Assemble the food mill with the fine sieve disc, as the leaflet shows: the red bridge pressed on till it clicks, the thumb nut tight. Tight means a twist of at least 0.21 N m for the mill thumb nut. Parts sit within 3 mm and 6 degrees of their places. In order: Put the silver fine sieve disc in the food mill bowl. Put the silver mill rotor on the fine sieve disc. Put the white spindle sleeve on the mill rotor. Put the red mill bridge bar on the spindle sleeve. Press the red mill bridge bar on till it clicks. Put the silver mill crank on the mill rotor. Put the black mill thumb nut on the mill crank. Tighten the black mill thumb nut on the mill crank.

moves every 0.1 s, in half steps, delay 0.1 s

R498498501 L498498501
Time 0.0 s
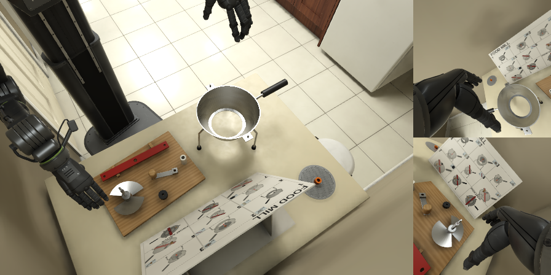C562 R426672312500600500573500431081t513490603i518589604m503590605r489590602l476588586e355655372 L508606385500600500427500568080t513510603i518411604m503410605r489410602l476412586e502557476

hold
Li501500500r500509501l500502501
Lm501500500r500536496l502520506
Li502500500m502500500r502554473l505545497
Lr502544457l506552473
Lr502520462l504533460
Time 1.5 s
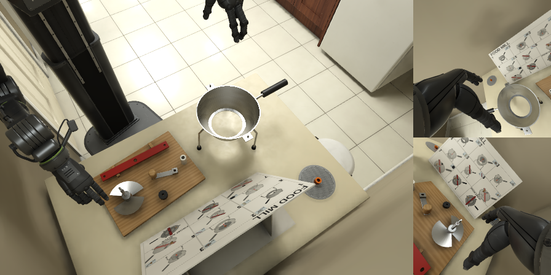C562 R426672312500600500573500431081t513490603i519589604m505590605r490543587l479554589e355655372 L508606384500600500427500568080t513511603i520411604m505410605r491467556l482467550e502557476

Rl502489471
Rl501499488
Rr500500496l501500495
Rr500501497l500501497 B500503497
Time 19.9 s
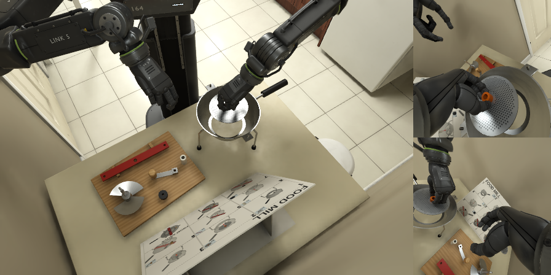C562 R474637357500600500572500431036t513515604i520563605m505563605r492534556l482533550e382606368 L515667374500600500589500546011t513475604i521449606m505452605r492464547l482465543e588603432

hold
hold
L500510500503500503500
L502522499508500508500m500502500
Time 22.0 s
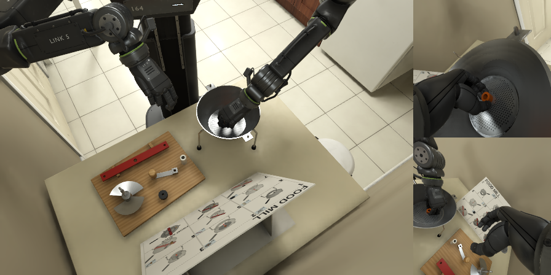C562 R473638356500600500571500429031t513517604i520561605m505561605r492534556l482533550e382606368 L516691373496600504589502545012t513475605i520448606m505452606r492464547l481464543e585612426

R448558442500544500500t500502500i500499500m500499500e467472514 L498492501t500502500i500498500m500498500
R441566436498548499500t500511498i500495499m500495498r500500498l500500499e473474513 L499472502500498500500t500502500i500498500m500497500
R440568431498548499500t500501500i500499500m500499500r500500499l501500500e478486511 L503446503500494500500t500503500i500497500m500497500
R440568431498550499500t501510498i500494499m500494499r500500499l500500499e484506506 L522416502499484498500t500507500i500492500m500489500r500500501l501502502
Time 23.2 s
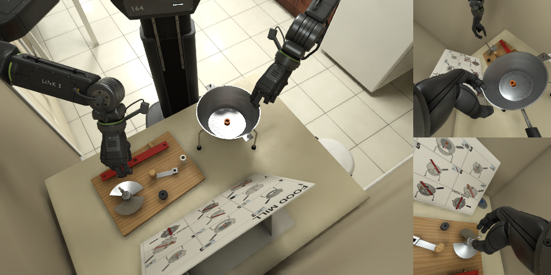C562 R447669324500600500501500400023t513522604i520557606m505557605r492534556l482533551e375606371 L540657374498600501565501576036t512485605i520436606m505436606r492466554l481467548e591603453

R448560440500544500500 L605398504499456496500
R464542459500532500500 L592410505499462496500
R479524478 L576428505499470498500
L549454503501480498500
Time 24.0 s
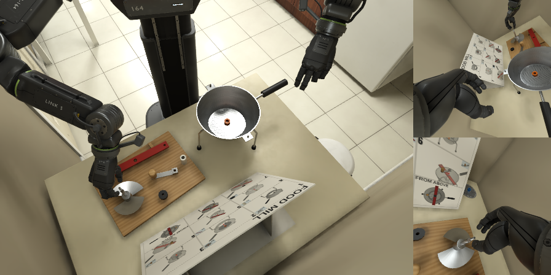C562 R439679315500600500477500403023t513522604i520557606m505557605r492534556l482533551e378613370 L561637374500600500541500591036t512485605i520436605m505436606r492466556l482467550e591604466

hold
R499510504
R499526504
R499548504498500499500
R499562502e515528498
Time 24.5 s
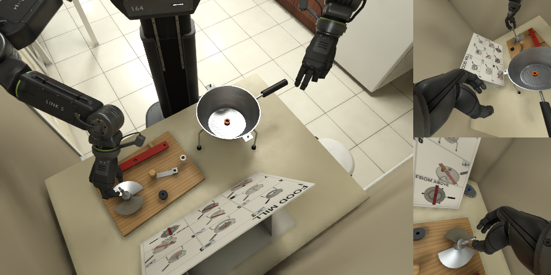C562 R439680315500600500477500403023t513522604i520557606m505557606r492534556l482533551e379613370 L561637374500600500541500591036t512485605i520436605m505436606r492466556l482467550e591604465

R499568502e519530497
R498566501
R497552503
R497538503
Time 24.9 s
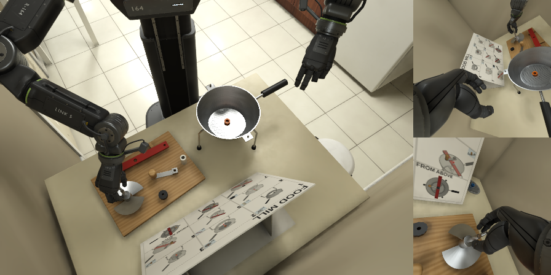C562 R439692315500600500477500403023t513522604i520557606m505557605r492534556l482533551e381619370 L561637374500600500541500591036t512485605i520436605m505436606r492466556l482467550e591604465

R497522503
hold
hold
hold
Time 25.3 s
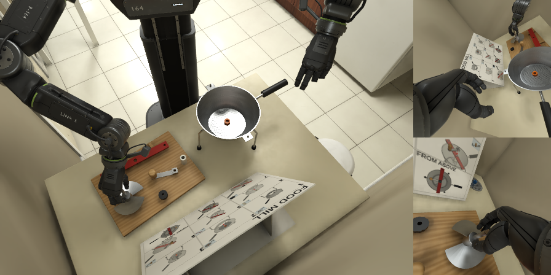C562 R439696315500600500477500403023t513522604i520557606m505557606r492534556l482533551e382621370 L561637374500600500541500591036t512485605i520436605m505436606r492466556l482467550e591604465

hold
Rt500505500i500494500m500494500
hold
Rt500505500i500494500m500494500
Rt500504500i500494500m500494500
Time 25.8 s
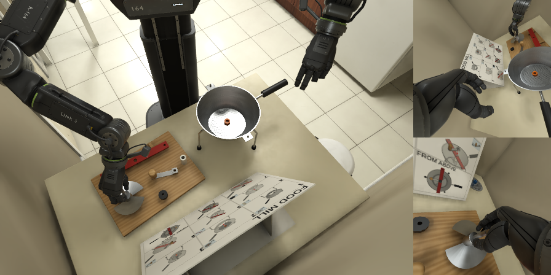C562 R439696315501600500477500403014t513525604i520552606m505552606r492534556l482533551e382621370 L561637374500600500541500591036t512485605i520436605m505436606r492466556l482467550e591604465

Rt500504500i500494500m500494500
Rt500504500i500493499m500494499
Rt500504500i500494499m500494499
Rt500502499i500498499m500498499l501500499
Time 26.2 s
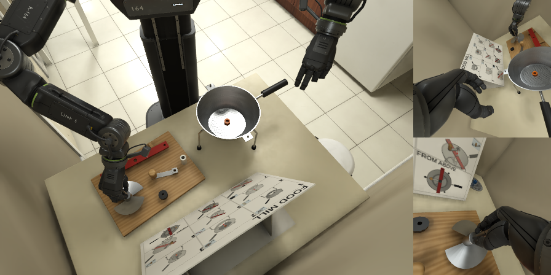C562 R439696315501600500477500403004t513529605i520545606m505546606r492534556l482533551e382621370 L561637374500600500541500591036t512485605i520436605m505436606r492466556l482467550e591604465

Rt500507497i499498499m500497498r500500498l501500498
Rt500509497i499498499
R498486501500498500500i499497499m500496498r500500497l501500498
R499464502l500500498
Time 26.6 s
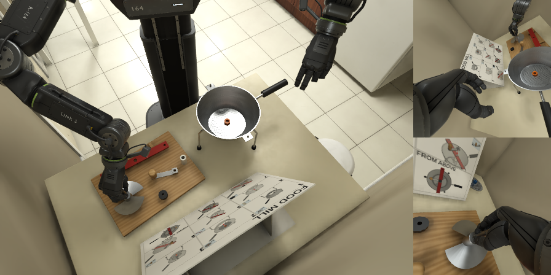C562 R439696315501600500477500403003t513530604i520545605m506546605r492534554l482533549e382621370 L561637374500600500541500591036t512485605i520436605m505436606r492466556l482467550e591604465

R505434505500488500500i499496499r500500498l500500498
R515408514500474500500m499495498r500500498l500500498e475450501
R532394528500460500500e475440501
R550396543500452500500r500500498l500501498e484444500
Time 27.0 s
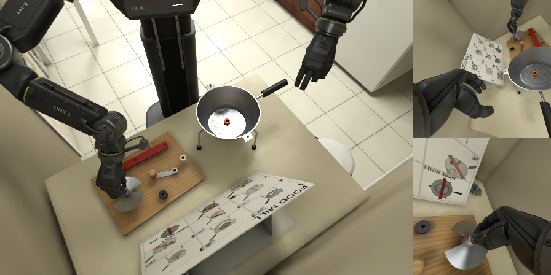C562 R441686316500600500485500401002t513530604i520544606m505546606r492533551l482533546e379617370 L561637374500600500541500591036t512485605i520436605m505436606r492466556l482467550e591604466

R569408557500448500500e495450496
R583424567500448500500
R592438573500446500500t501507498r500501499l500501499
R596450579502446501500
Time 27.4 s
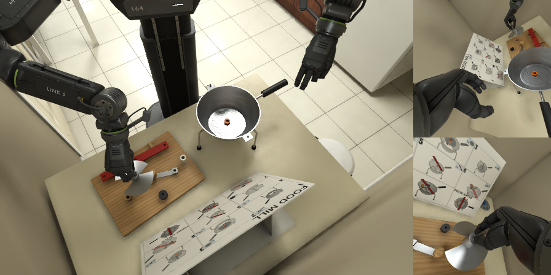C562 R453671326500600499515499401002t513530604i520544605m505546606r492534550l482534545e378607370 L561637374500600500541500591036t512485605i520436605m505436606r492466556l482467550e591605465

R600458582502446501500
R601464582502448501500e547478480
R601466582500448500500r500501499e553480480
R601468582501448498500e555482480
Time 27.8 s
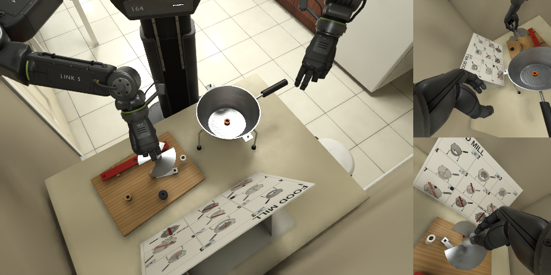C562 R467665336500600499540500408002t513530604i520544605m505546606r492534549l482534544e383605368 L561637374500600500541500591036t512485605i520436605m505436606r492466556l482467550e591605465

R601470582501446498500e563482482
R600470582501448498500
R600470582501448498500
R599470584502448501500
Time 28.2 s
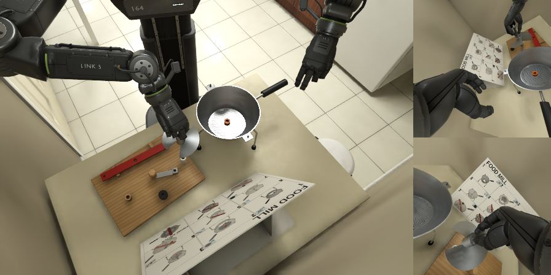C562 R486660351500600499567500426002t513530604i520544605m505546606r492535548l482534544e395602364 L561637374500600500541500591036t512485605i520436605m505436606r492466556l482467550e591604465

R600470582500448500500
R600470582500448500500e585484493
R600470582501448498500e584482497
R600472582501448498500e591484501
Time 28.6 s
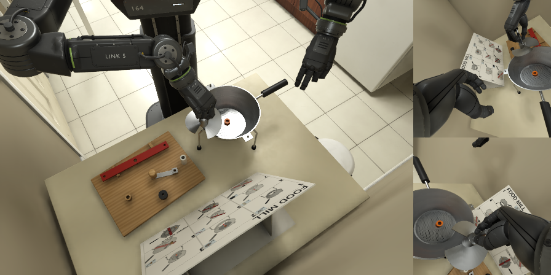C562 R500657362499600500583500444002t513530604i520544605m505546606r492535548l482534544e405600363 L561637374500600500541500591036t512485605i520436605m505436606r492466556l482467550e591604465

R589484575501452498500e580490504
R569504559501460498500
R543516539501472498500
R519514520
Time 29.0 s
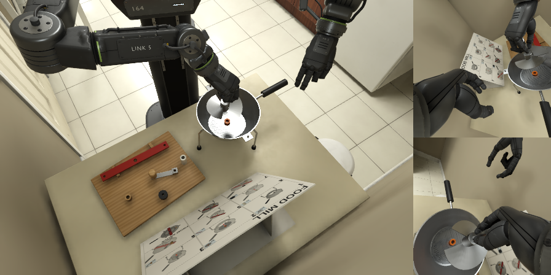C562 R514655373499600500594500467002t513530604i520544605m505546606r492535548l482534544e418598363 L561637374500600500541500591036t512485605i520436605m505436606r492466556l482467550e591604465

hold
R499502504
hold
hold
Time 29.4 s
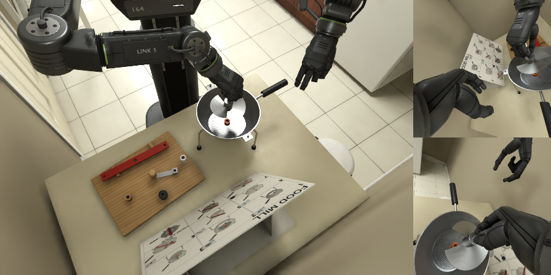C562 R515657374500600500596500471002t513530604i520544606m505546606r492535548l482534544e420600363 L561637374500600500541500591036t512485605i520436605m505436606r492466556l482467550e591605465

R499510504502500494500
R497522503501500490500
R496540505501500490500t499507498m500496498
R495552503
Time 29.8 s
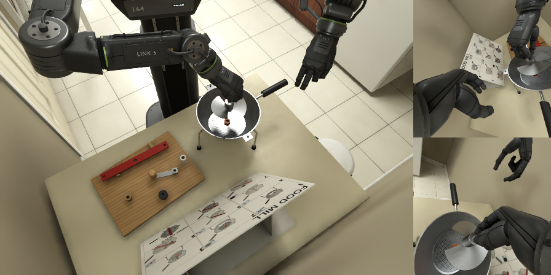C562 R516659374503600500596497472002t513530604i520544605m505546606r492535548l482534544e420601363 L561637374500600500541500591036t512485605i520436605m505436606r492466556l482467550e591605465

R497566503
R498572501
R497564503
R497550503e507530504
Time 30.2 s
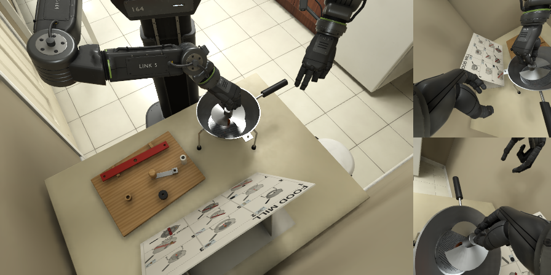C562 R516671374505600501596496471002t513530604i520544605m505546606r492535548l482534544e419611363 L561637374500600500541500591036t512485605i520436605m505436606r492466556l482467550e591605465

R497530503
hold
hold
hold
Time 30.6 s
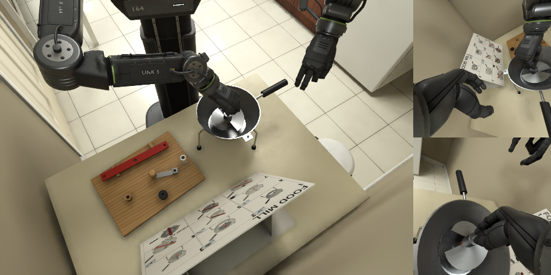C562 R516675375505600501596495471002t513530604i520544605m505546606r492535548l482534544e420613363 L561637374500600500541500591036t512485605i520436605m505436606r492466556l482467550e591605465

hold
R496496501501500498500
R496498499499500496500
R496506499
R496516501
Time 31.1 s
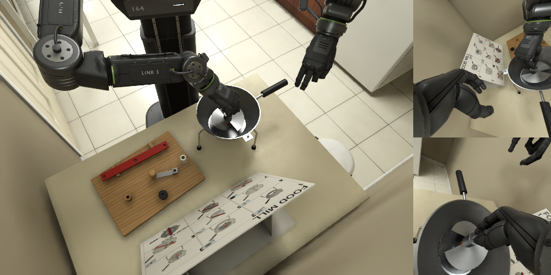C562 R516675374506600501596495471002t513530604i520544605m505546606r492535548l482534544e419613363 L561637374500600500541500591036t512485605i520436605m505436606r492466556l482467550e591605465

R498524501t501508498
R497526503
R497520503
R498510501
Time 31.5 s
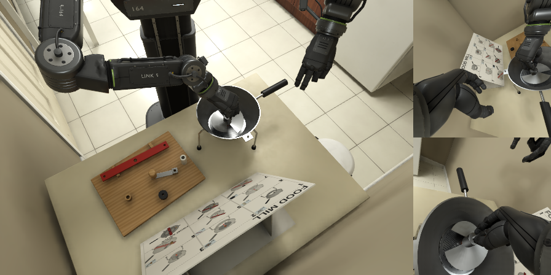C562 R515678374507600500596494471002t513530604i520544605m505546606r492535548l482534544e419616364 L561637374500600500541500591036t512485605i520436605m505436606r492466556l482467550e591605465

hold
hold
hold
Rt500506498i500498499m500497498
Rt500502500i500499500m500499500
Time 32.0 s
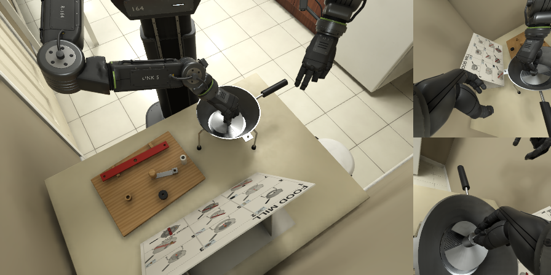C562 R515679374507600500596494471002t513530605i520544606m505546606r492535548l482534544e419617364 L561637374500600500541500591036t512485605i520436605m505436606r492466556l482467550e591605465

R498496501t500499500i500501500m500501500
R498490501t500498500m500501500
R497472503t500498500i500502500m500502500
R498448501t500498500i500503500m500502500
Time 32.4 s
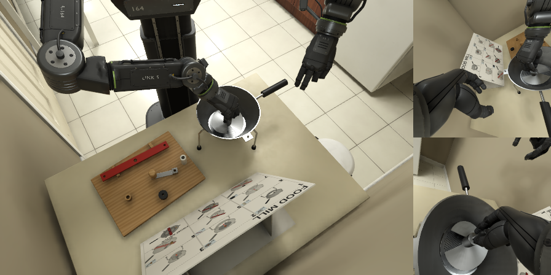C562 R515679374507600500596494471006t513528605i520545606m505548606r492535548l482534544e419616364 L561637374500600500541500591036t512485605i520436605m505436606r492466556l482467550e591605465

R495414496500502500500t500495500i500507500m500506500r500500501l500500501e494440492
R492394485500506500500t500490500i500513500m500511500r500498503l500500502e488426492
R478410452501512502500t500490500i500513500m500511500l500500503e475430493 Le500498500
R463442417501520502500t500494500r500499504l501498504e462448494
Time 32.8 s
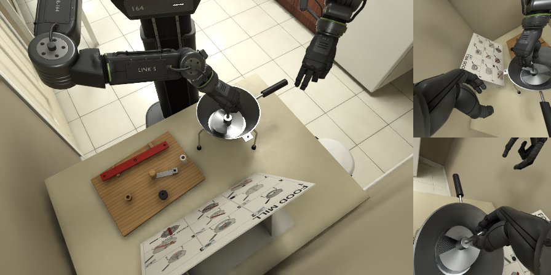C562 R515668373507600500595493470017t513523605i520552606m505553606r492535549l482534545e418610363 L561637374500600500541500591036t512485605i520436605m505436606r492466556l482467550e591604465

R448476388503524503500r500500503e454472495
R439496377501528504500r500501503l500499502
R428526386501528504500r500500502l500500501
R420552407501528504500l500500501
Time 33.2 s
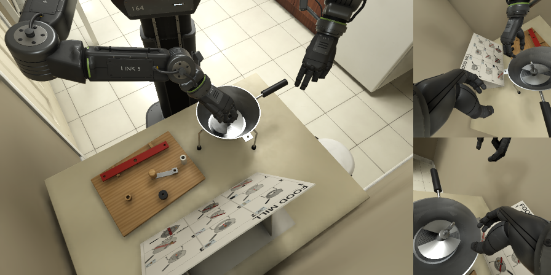C562 R509662359505600501591496460031t513517605i520561606m505561606r492534554l482533549e411603362 L561637374500600500541500591036t512485605i520436605m505436606r492466556l482467550e591604465

R413578434499528504500
R410596458499528504500
R410608481499530504500
R412612496499528504500e450568517
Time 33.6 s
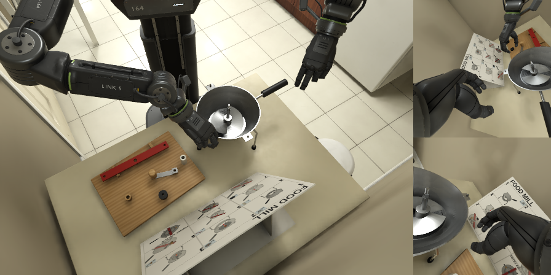C562 R494674345503600500583498444031t513517605i520561606m505561606r492533555l482533550e399612364 L561637374500600500541500591036t512485605i520436605m505436606r492466556l482467550e591604465

R421606507499526504500e457566519
R434592513499522504500e464556519
R455564512499516504500
hold
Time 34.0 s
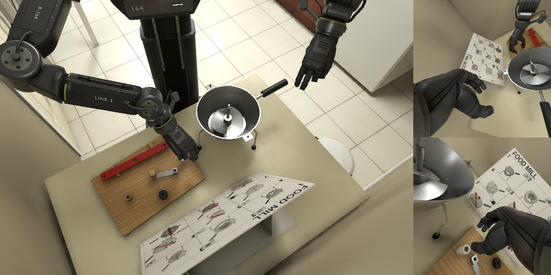C562 R482690345501600500575499433031t513517605i520561606m505561606r492533555l482533550e393621367 L561637374500600500541500591036t512485605i520436605m505436606r492466556l482467550e591605465

hold
hold
hold
hold
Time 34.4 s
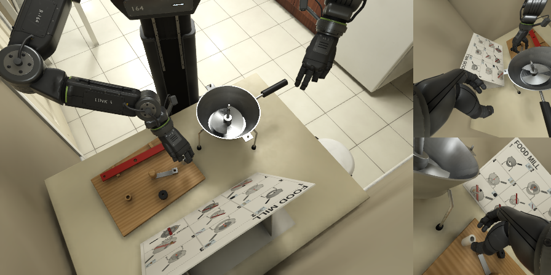C562 R481693346500600500573500431031t513517605i520561606m505561606r492533555l482533550e393622367 L561637374500600500541500591036t512485605i520436605m505436606r492466556l482467550e591605465

R496512501
R496524501502500499500
R496540501
R497548503
R498544501500500500500
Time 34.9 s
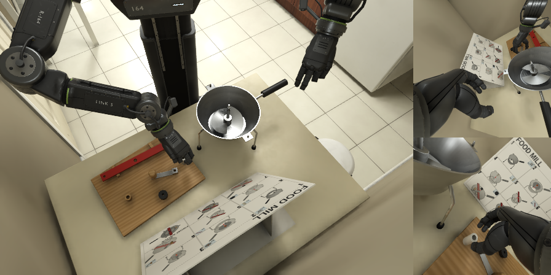C562 R480696346500600501573500431031t513517605i520561606m505561606r492533555l482533550e393624367 L561637374500600500541500591036t512485605i520436605m505436606r492466556l482467550e591605465

R497534503
R498520501
hold
hold
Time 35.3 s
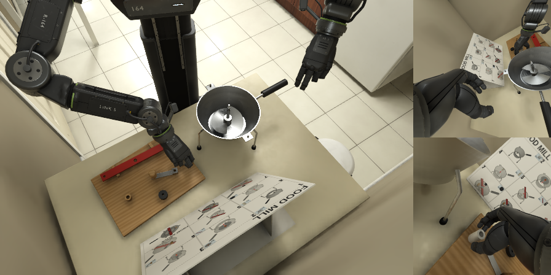C562 R480703346500600501573500431031t513517605i520561606m505561606r492533555l482533550e394629369 L561637374500600500541500591036t512485605i520436605m505436606r492466556l482467550e591605465

hold
hold
Rt500506500i500494500m500493500
hold
Rt500506499i500494499m500493499
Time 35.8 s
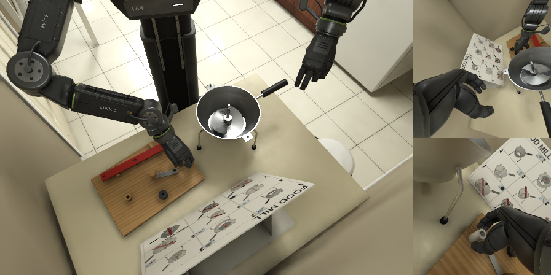C562 R480703346500600501573500431025t513520605i520559606m505557606r492533555l482533550e394629369 L561637374500600500541500591036t512485605i520436605m505436606r492466556l482467550e591605465

Rt500505499i500493499m500493499
Rt500504500i500494500m500494500
Rt500498500m500499500
Ri500495500
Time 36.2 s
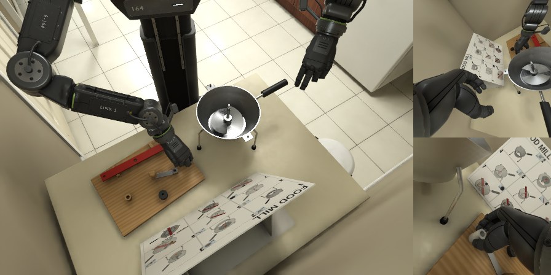C562 R480703346500600501573500431015t513523605i520551606m505551606r492533555l482533550e394629369 L561637374500600500541500591036t512485605i520436605m505436606r492466556l482467550e591605465

Rt500505499i499499499m500496498
Rt501510498i499499499m500494498r500501498l500501499
Rt500507499i500501500m500496499r500500498l500500498
R498488501t500506499i500499500r500500498
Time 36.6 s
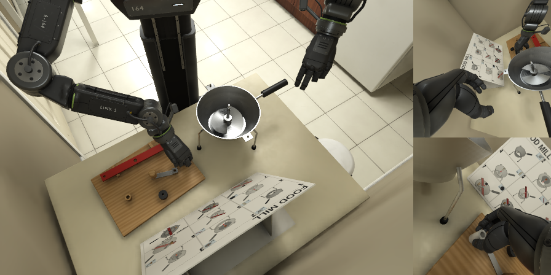C562 R480703346500600501573500431013t513524604i520550605m506550605r492534554l482533549e394629369 L561637374500600500541500591036t512485605i520436605m505436606r492466556l482467550e591605465

R498468501r500500498l500500498
R501436504e491458489
R506404508m499495498r499501498l501501498e494440484
R516382517e499426481
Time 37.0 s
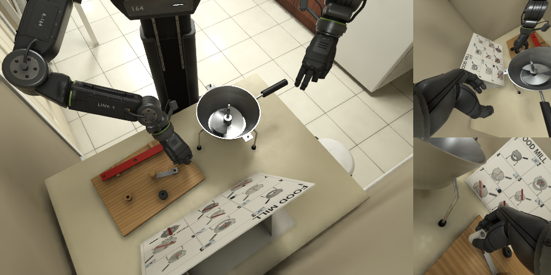C562 R480698346500600500573500431014t513524605i520550605m506551606r492534552l482533547e393626368 L561637374500600500541500591036t512485605i520436605m505436606r492466556l482467550e591605465

R526370524t500506498i500498499l500501499
R538368536t500507498m500495498r500501499l500500499
R550372543t500509498i499497499m500494498r500501498l500500499
R560382552
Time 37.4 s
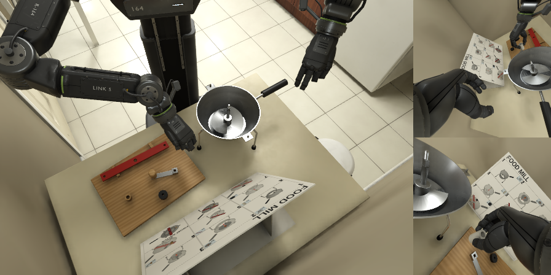C562 R486675350500600500573500431013t513525604i520550605m505550606r491535550l482534545e395613365 L561637374500600500541500591036t512485605i520436605m505436606r492466556l482467550e591605465

R571390559l500501499e566444485
R579404568t499508498e582448488
R589420575e598456490
R596444581e611472498
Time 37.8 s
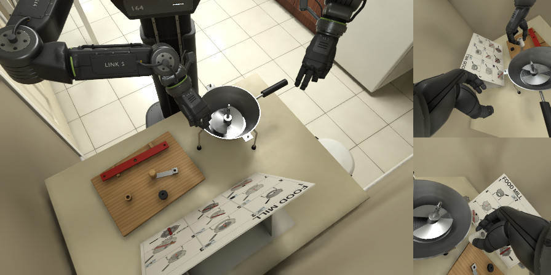C562 R496661358500600500573500431013t513525605i519550605m505550606r491535549l482535544e403606363 L561637374500600500541500591036t512485605i520436605m505436606r492466556l482467550e591604465

R601468584e619484504
R589494577e609482510
R567518558e588486512 Le500502500
R539528538e556496509
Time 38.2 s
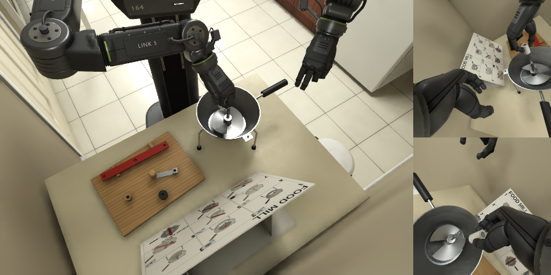C562 R512656371500600501573501431013t513525605i519550605m505550606r491535549l482535544e420602363 L561637374500600500541500591036t512485605i520436605m505436606r492466556l482467550e591604465

R517522519e527500506
Rt499507498i500498499
Rt499506499i500499500
Rr500500501l501499501
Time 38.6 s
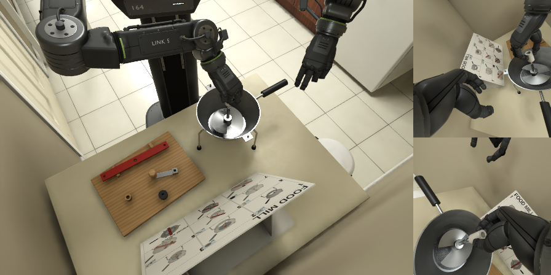C562 R516660374500600501573500431013t512524605i520550605m505550606r491535549l482535544e427601364 L561637374500600500541500591036t512485605i520436605m505436606r492466556l482467550e591604465

hold
R499500502
R501500502493500502500
R501500502488500505500
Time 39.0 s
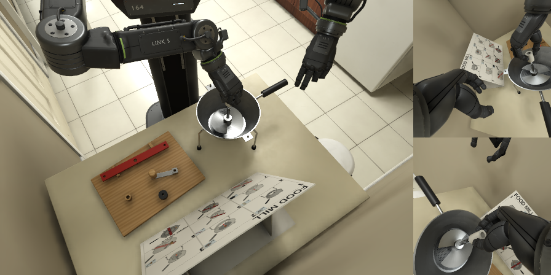C562 R516660374500600500573500431013t512524605i520550605m505550606r492535550l482534545e428601364 L561637374500600500541500591036t512485605i520436605m505436606r492466556l482467550e591604465

Rt500507498
R501500504
R499506504
R498514501m500494497
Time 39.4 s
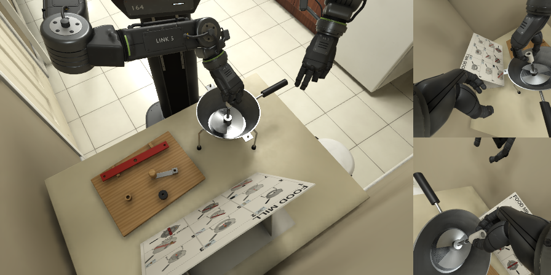C562 R516660374498600496573499431013t513524605i520550605m505550606r492535550l482534545e430601365 L561637374500600500541500591036t512485605i520436605m505436606r492466556l482467550e591604465

R498522501t499508498
R498526501r500500499l500500499
R498526501i500498499
R498524501t500508498
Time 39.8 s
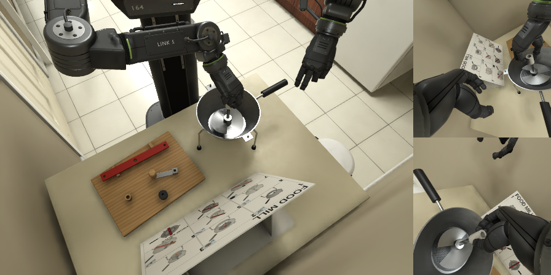C562 R516664374498600496573499431013t512524605i520550605m505550606r492535549l482534545e430603365 L561637374500600500541500591036t512485605i520436605m505436606r492466556l482467550e591604465

R498516501
Ri500499500
Rl500501500
R497500503
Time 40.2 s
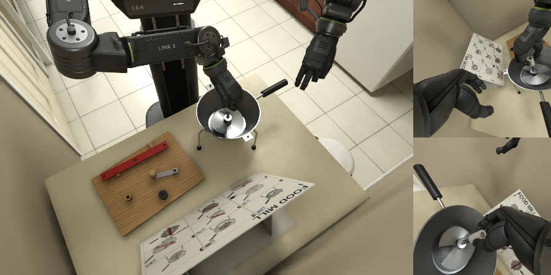C562 R516666374498600496573499431013t512524605i520550605m505550606r492535549l482534544e430605365 L561637374500600500541500591036t512485605i520436605m505436606r492466556l482467550e591604465

hold
hold
hold
R498502501
R497516503
